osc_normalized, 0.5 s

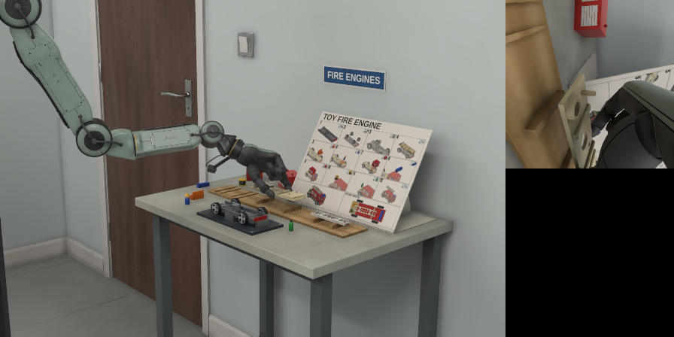R 670 -392 59, 1 -77 -64, 100 0 1, 30, tips 20 22 149, 20 91 150, 8 53 77, -13 50 69. Base. Camera -754 -1954 648, 63 74 -24, 76 -65 0

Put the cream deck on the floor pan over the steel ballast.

[-0.083, -0.008, 0.062, 0.000, 0.000, 0.000, 0.72, 0.000, 0.000, 0.000, 0.000, 0.000, 0.000, 0.000, 0.006, -0.004, 0.000, 0.005, -0.009, 0.000, 0.000, 0.000]
